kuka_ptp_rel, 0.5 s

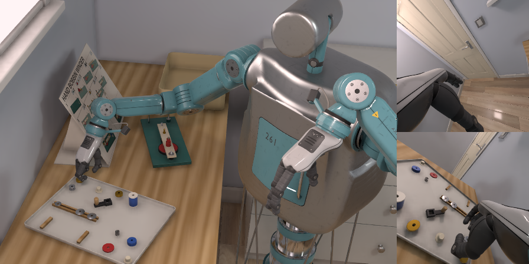R joints 5 44 17 84 65 -67 -38, 434 -505 63, -1 1 -100, 95 31 0, 16, tips 17 25 106, 17 69 108, 6 44 74. L joints 107 56 -52 116 84 -111 54, 426 266 504, 0 0 -100, -100 0 0, 96, tips 15 12 123, 21 -106 124, 4 -106 125. Torso joints 343. Base. Camera 1133 766 1188, -56 -62 -55, -76 65 5

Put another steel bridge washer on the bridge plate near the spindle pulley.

R: PTP_REL {A1 26.79, A2 -5.36, A3 -13.93, A4 -28.13, A5 -9.21, A6 7.22, A7 -1.50}
R: GRIP(16.0)
L: PTP_REL {A1 0.02, A2 0.01, A3 0.02, A4 0.05, A5 0.04, A6 -0.03, A7 0.05}
